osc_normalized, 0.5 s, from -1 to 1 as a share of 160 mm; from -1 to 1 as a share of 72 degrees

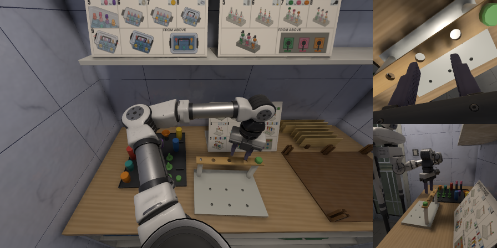R 571 -220 207, 0 0 -100, -39 -92 0, 43. Base. Camera 254 -1 639, 76 -1 -65, -1 -100 0

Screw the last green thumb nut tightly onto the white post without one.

[-0.008, 0.744, 0.032, -0.001, 0.000, 0.152, 0.28, 0.000, 0.000, 0.000]
